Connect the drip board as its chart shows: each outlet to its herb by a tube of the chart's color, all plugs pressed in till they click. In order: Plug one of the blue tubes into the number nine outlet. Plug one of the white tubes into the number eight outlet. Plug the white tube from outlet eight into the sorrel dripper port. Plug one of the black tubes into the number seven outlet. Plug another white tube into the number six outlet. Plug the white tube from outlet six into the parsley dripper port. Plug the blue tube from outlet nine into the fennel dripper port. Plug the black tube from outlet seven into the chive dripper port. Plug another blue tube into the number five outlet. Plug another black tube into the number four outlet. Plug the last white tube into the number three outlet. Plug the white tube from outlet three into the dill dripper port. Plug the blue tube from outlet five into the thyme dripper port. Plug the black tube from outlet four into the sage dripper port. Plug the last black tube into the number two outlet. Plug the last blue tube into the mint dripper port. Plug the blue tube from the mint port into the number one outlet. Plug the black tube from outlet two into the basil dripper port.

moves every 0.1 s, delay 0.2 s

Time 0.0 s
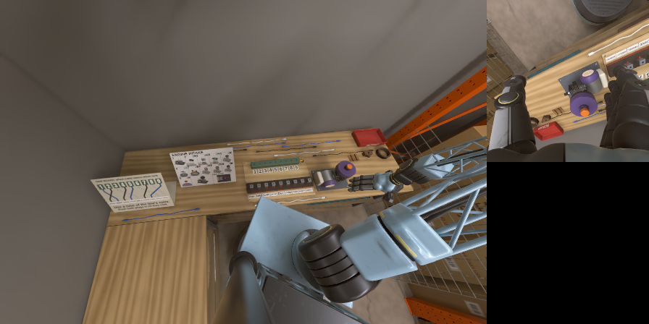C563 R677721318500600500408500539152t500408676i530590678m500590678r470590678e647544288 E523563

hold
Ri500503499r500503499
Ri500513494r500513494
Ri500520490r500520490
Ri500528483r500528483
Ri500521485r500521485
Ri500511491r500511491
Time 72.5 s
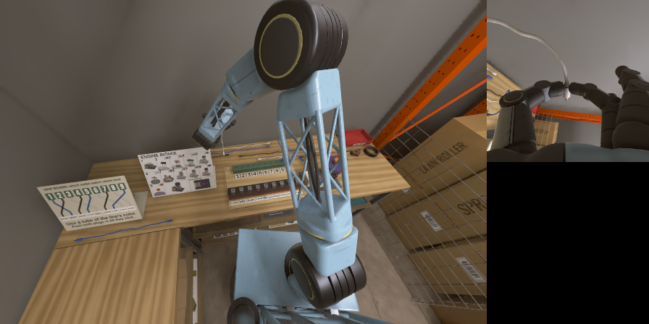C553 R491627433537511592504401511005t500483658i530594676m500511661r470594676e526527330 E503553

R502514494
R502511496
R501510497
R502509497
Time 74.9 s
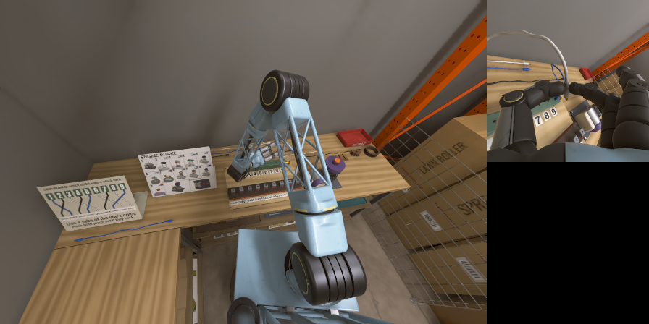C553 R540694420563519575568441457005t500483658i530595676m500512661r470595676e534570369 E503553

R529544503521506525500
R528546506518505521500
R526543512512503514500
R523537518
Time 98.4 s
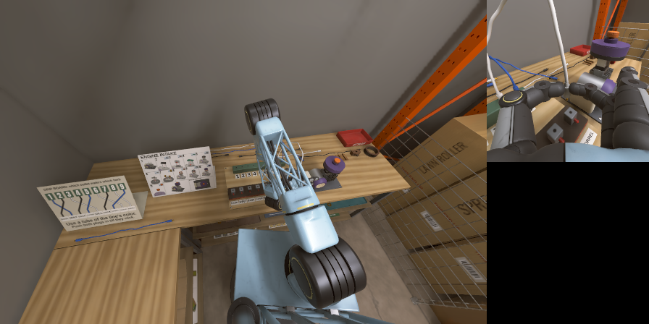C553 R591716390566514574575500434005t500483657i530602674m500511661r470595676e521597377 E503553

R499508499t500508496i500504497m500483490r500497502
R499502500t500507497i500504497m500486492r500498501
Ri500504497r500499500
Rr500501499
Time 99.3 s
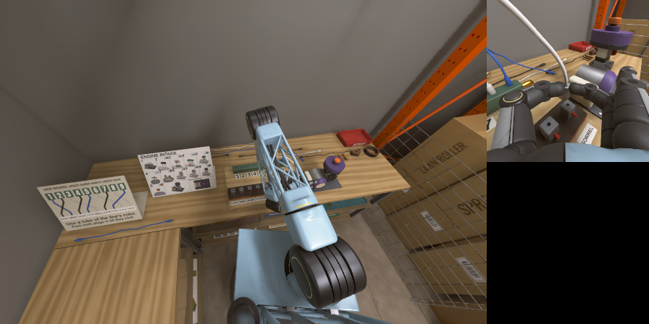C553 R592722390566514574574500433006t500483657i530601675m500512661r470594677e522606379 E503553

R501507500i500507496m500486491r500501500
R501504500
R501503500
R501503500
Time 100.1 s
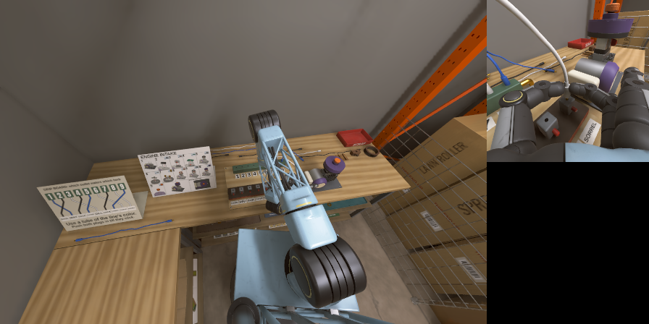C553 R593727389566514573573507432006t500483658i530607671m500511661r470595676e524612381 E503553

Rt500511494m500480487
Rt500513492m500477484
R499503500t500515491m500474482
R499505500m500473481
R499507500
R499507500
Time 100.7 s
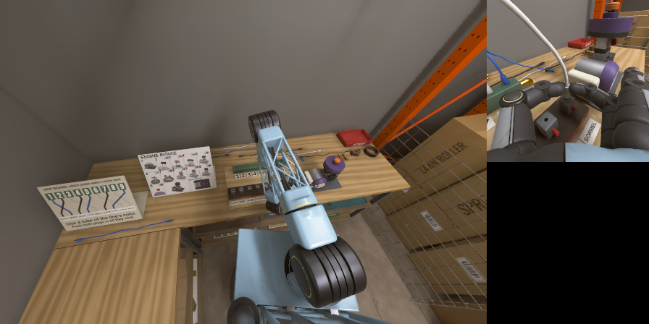C553 R593728389567514573573507432005t500483657i530607671m500511661r470595676e524613381 E503553

R499508500
R499509500
R499506500
hold
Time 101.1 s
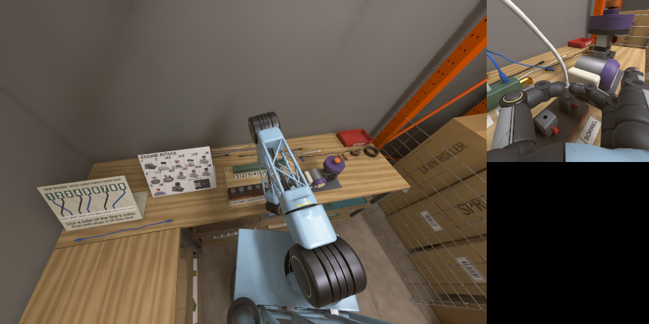C553 R593730389567514573573507432005t500483657i530607671m500511661r470595676e524615381 E503553

R499504500
R499502500
hold
hold
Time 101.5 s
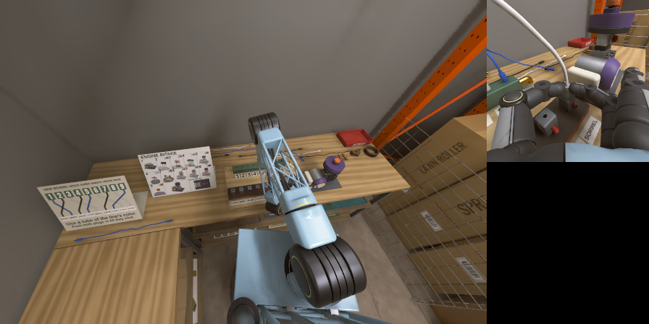C553 R593730389567513573573507432005t500483657i530607671m500511661r470595676e524615381 E503553

R500501500t500508496m500486492
R500500500t500501500i500501500m500499500
R500499500t500499500m500501500
hold
Rt500499500i500500501m500501500
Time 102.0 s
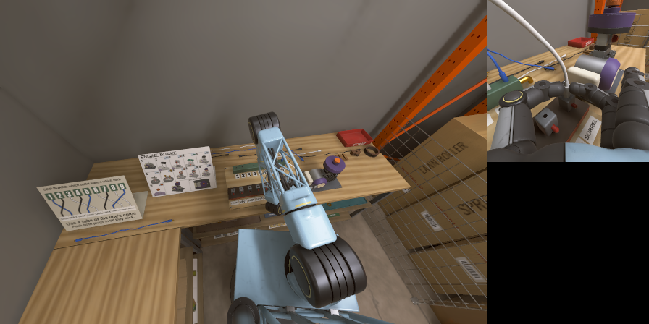C553 R593730389566514573573507432006t500482658i530606671m500512661r470595676e525615381 E503553

R499499499t500498500i500498502
R491498493t500494500i500501500m500505500r500502499
R479496485t500494500i500509493m500507499r500516492
R462494483t500497500i500513490m500505499r500519489e474495492
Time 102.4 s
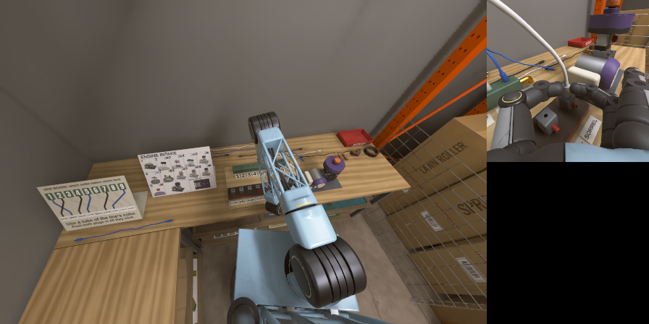C553 R593729388566514573573507432009t500481658i530606672m500513661r470595676e524614381 E503553

R448493486t500501500i500510493r500516490
R440492487i500509493r500511492
R440489489501500501500t500502500i500511490r500512491
R452476493502500505500i500507494
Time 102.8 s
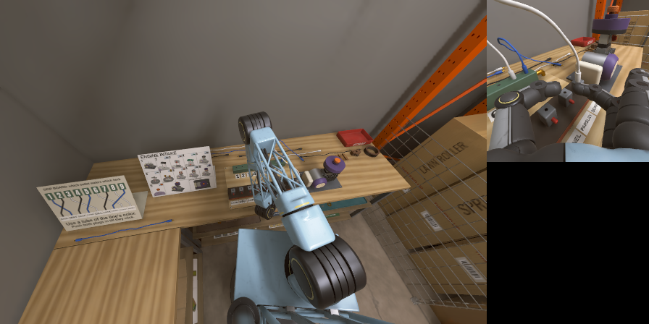C553 R575726382566514573573507432018t500477658i530615665m500519661r470613666e515612378 E503553

R467462497503499509500i500506495r500505495
R476458504504499513500r500503497
R479462511504500516500i500501499r500504496
R479466516504501517500r500503497
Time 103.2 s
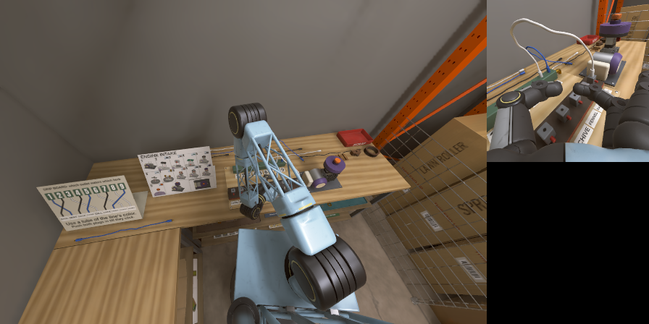C553 R556714379564518574573516433017t500479658i530624657m500519661r470621660e507597372 E503553

R478468520505501519500r500503497
R476471523505502521500
R474473526505502523500r500503497
R471474530505504526500
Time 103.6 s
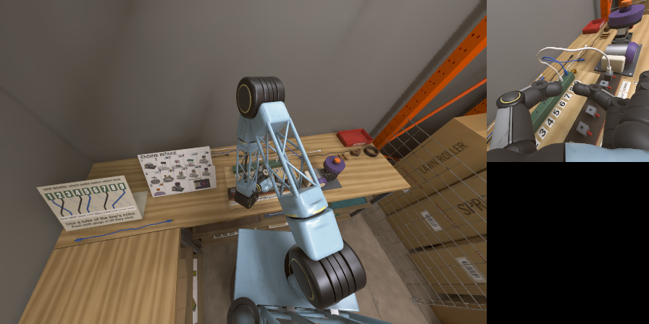C553 R546700386559531575563540434017t500479658i530624657m500519661r470620661e516570364 E503553

R467475533505506530500r500503497
R464478536504507533500r500503497
R464482537503508534500r500506494
R464486538502510533500
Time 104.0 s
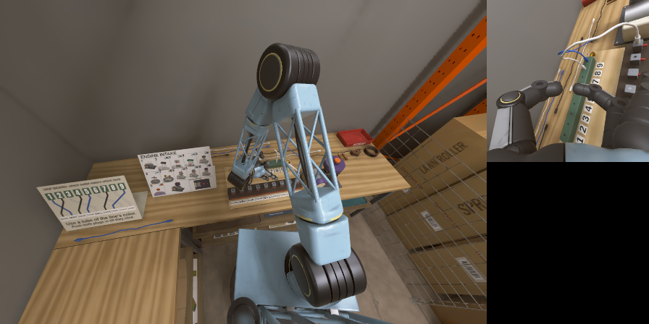C553 R532690400549547573535566434017t500479658i530625657m500519661r470618663e530548354 E503553

R464490537501511533500
R463495537499512533500
R464499537498513532500
R464503538497515531500
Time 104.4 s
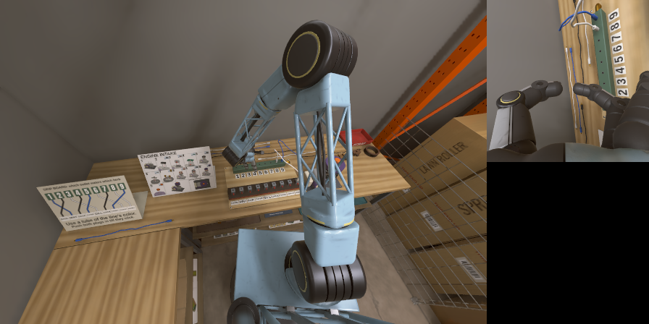C553 R515684415533565568488574434017t500479658i530625657m500519661r470619662e543538348 E503553

R464508538496516531500
R464514538494517530500
R465519537493518529500
R465526537492519528500
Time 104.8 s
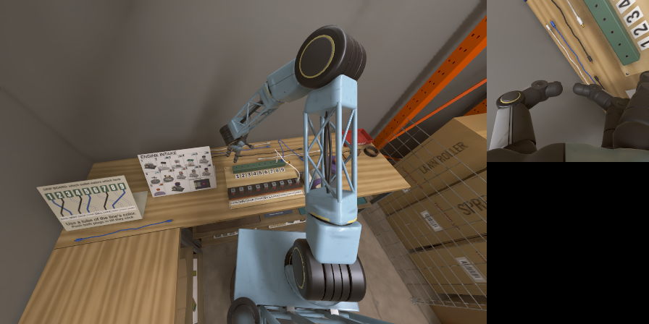C553 R499687431516580558442555440017t500479658i530625657m500519661r470619662e552541352 E503553

R465532537490519527500
R467540536489519525500e503550533
R469546535489519523500e485545527
R470550530489517520500e473542522
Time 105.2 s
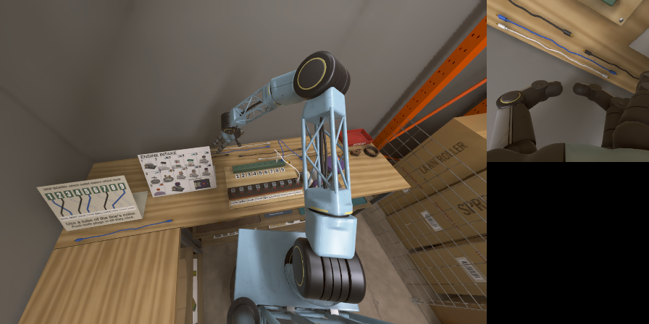C553 R483698447497590544411518458017t500479658i530625657m500519661r470619662e557558365 E503553

R474551525490515517500e471542519
R483550519494511512500e477541516
R491547511497505506500e485537513
R497539503e490528509
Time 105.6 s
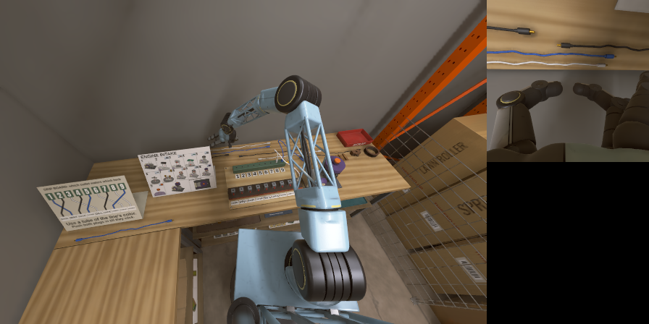C553 R470719459482593532402488481017t500479658i530625657m500519661r470619662e548577375 E503553

R500529500e492519506
R501518499e495511503
R501508499e497504501
Re499501500
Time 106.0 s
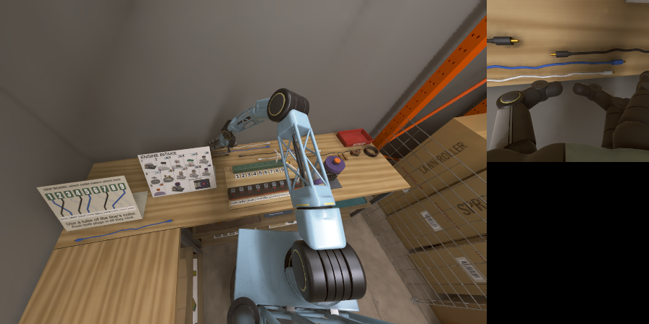C553 R469734461480593531403485484017t500479658i530625657m500519661r470619662e543591379 E503553

hold
R500501500
hold
hold
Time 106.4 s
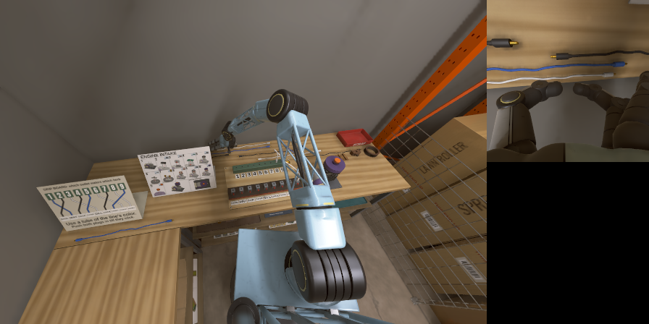C553 R469734461480593531403485484017t500479658i530625657m500519661r470619662e543591379 E503553

R501511500
R503528501
R503537501
R501532501
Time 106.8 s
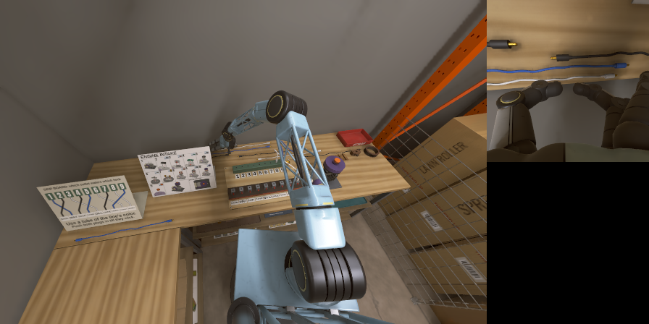C553 R469738461480593531403485484017t500479658i530625657m500519661r470619662e542592380 E503553

R501520492
R504508481
R504500475
R504499473
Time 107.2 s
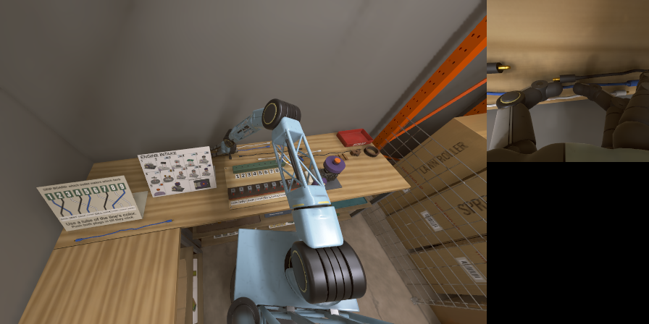C553 R470750459480593531403485484017t500479658i530625657m500519661r470619662e540601381 E503553

R503500480500500500500e482482492
Re491492496
R501500498
hold
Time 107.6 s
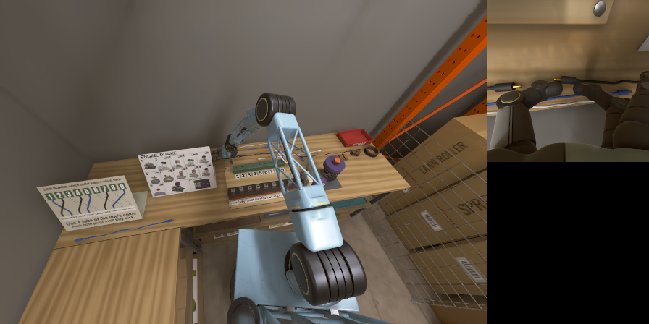C553 R471750449480593532403484484017t500479658i530625657m500519661r470619662e532592378 E503553

hold
hold
hold
hold
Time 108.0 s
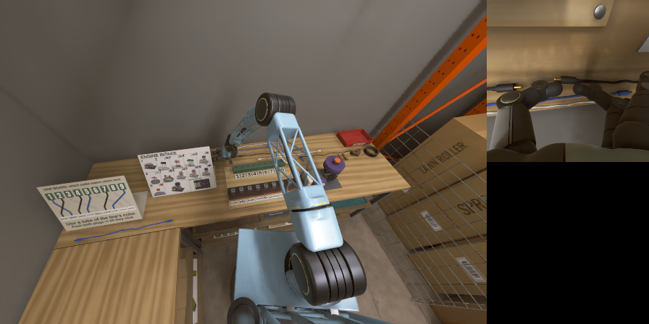C553 R472750449480593531403484484017t500479658i530625657m500519661r470619662e532591378 E503553

R500483499t500497500m500503499
R504466497
R517456489
R529459481500498500500m500501500
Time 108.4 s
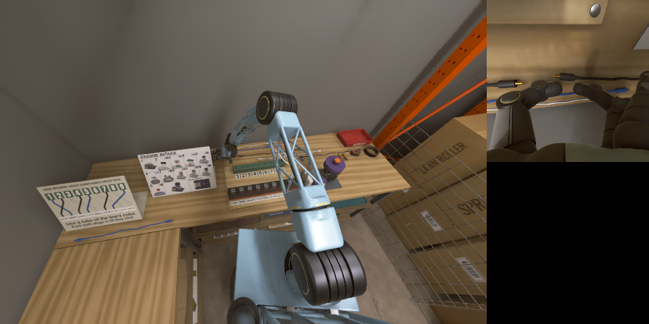C553 R472745449480593532403484484019t500478658i530625657m500520660r470619662e533590377 E503553

R532471479501491496500
R529485480502483491500
R521493486502475487500
R511495491503469485500e525500503
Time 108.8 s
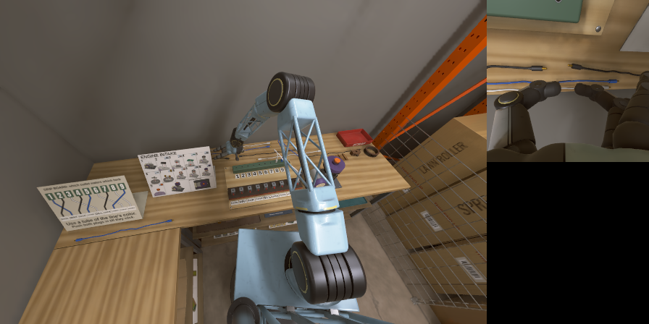C553 R483730442481593532404489474023t500476658i530625657m500522660r470619662e539572372 E503553

R506495496503466484500e521504504
R502495497502466484500e518506504
R499495499502466485500
R497495500502466485500
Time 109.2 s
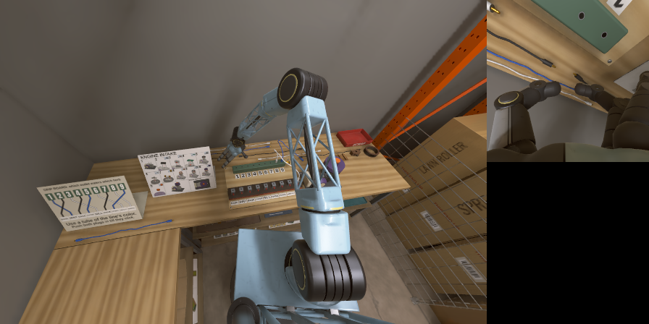C553 R488728438487595529427511433023t500476658i530625657m500522660r470619662e548570371 E503553

R495495502501465485500
R494496502500465486500
R494497503499465486500
R494497503499465486500
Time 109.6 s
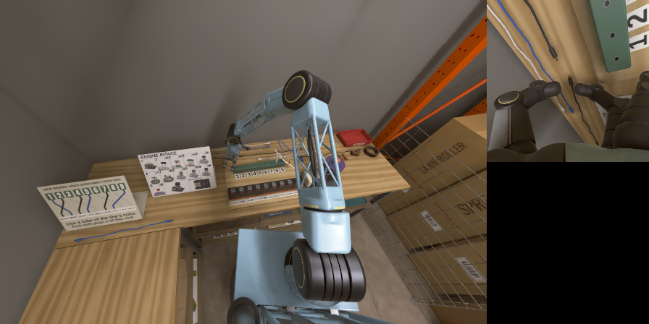C553 R486725439494596526475524406023t500476658i530625657m500522660r470619662e554573373 E503553

R493498503499465486500
R494499503498465487500
R494498503497465487500
R494498503497465487500
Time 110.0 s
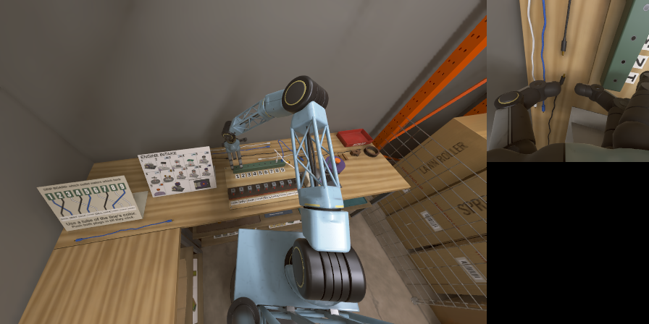C553 R484724440501597523531521407023t500476658i530625657m500522660r470619662e555578376 E503553

R493498503497465488500
R494498503496465488500
R495499503495465488500
R494499503494465488500
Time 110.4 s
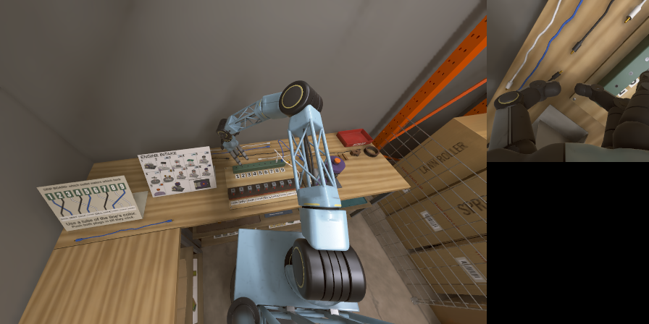C553 R481724441508598520577507437023t500476658i530625657m500522660r470619662e553584378 E503553

R493499503493465489500
R493498503493465489500
R494498503492465489500
R494499503492465490500
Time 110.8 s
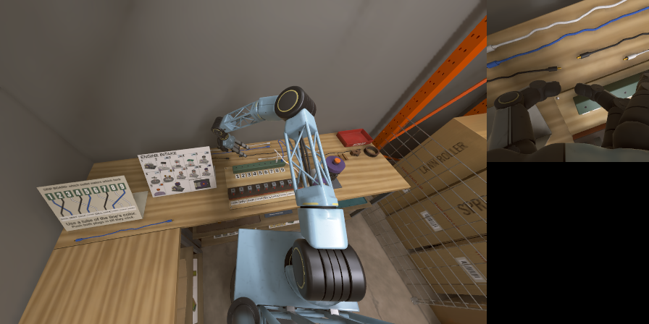C553 R479723443515597517598487486023t500476658i530625657m500522660r470619662e550589379 E503553

R493499504491465490500
R493499503490465490500
R493500503490465490500
R493500504490465491500
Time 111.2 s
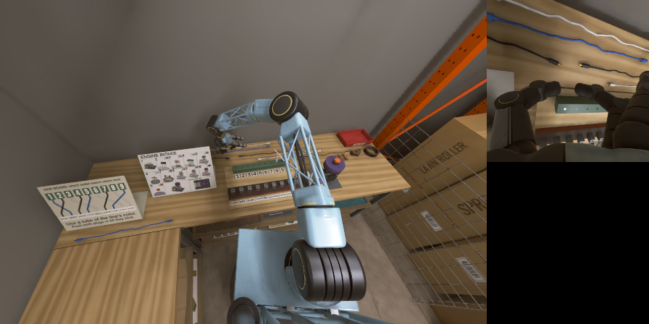C553 R476722444522597514588475541023t500476658i530625657m500522660r470619662e546595381 E503553

R492501504488466491500
R492503504488466491500
R493506504487466491500
R493506504487466492500
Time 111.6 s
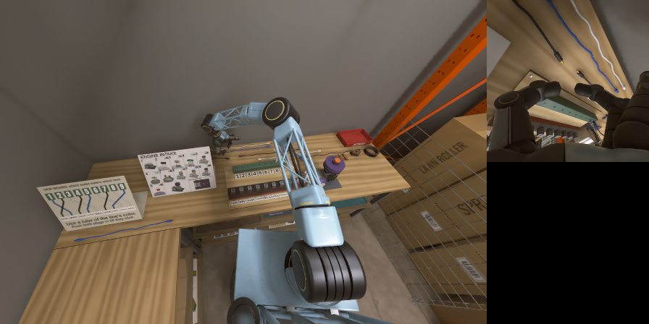C553 R473723446528595511550476583023t500476658i530625657m500522660r470619662e540601382 E503553

R493513503488470493500
R493520503491476495500
R496526502495487497500
R498525501
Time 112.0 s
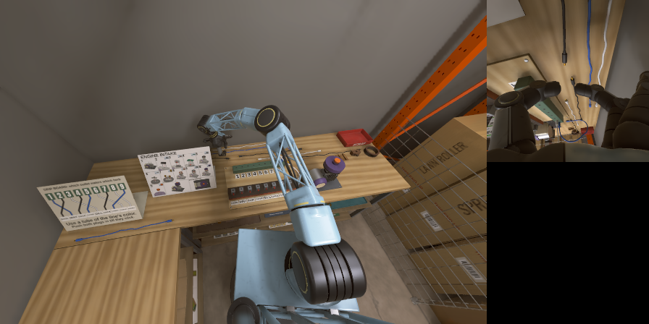C553 R470727447534594508504491599023t500476658i530625657m500522660r470619662e533610382 E503553

R500516500
hold
hold
hold
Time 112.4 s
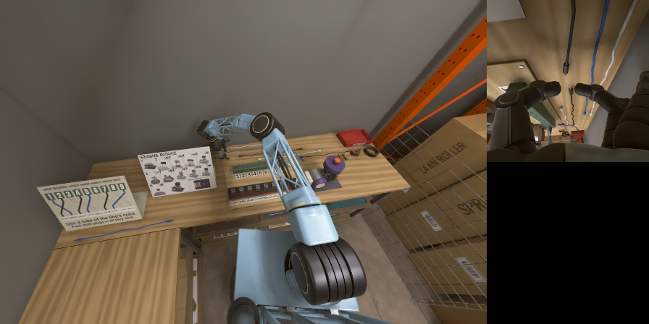C553 R470736447536593507497494600023t500476658i530625657m500522660r470619662e529618382 E503553

R500500501
hold
R500502500
R501513500500502500500
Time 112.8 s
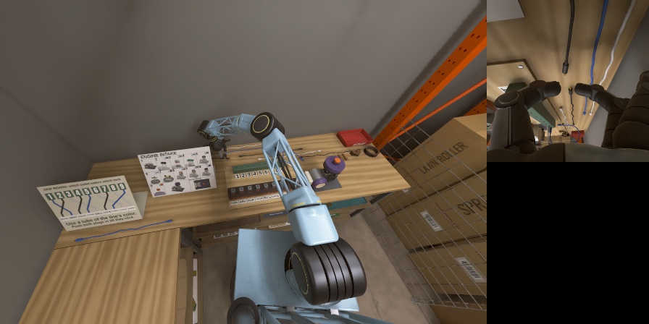C553 R470736448535593508497493600023t500476658i530625657m500522660r470619662e529618382 E503553

R501525500500505500500
R500531501500506500500
R500529501500505500500
R500522499
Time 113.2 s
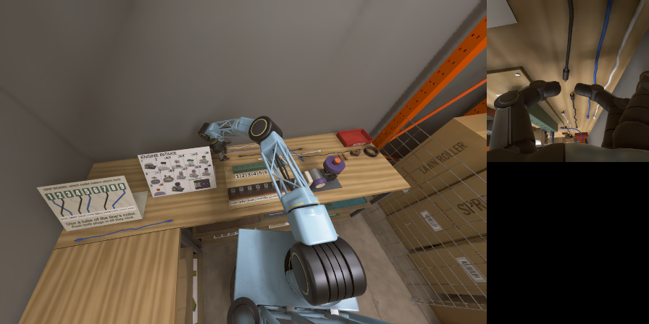C553 R470743448536593505502493600023t500476658i530625657m500522660r470619662e527623382 E503553

R500515499501501500500
R500507500
R500503500
hold
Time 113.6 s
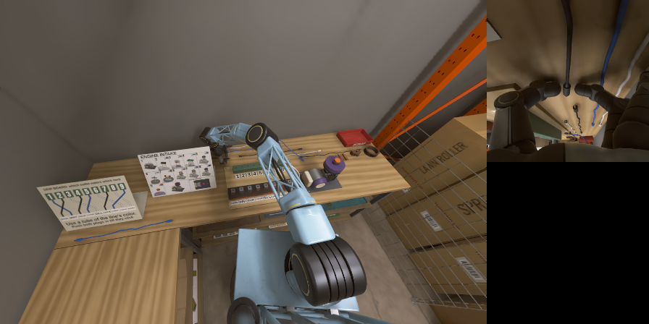C553 R470752448536593504506493600022t500476657i530625657m500522660r470619662e524631381 E503553

Rt500499502
Rt500501501m500499500
Rt500504501m500496500
hold
Rt500504501m500496500
Rm500496500
Rt500502501m500496500
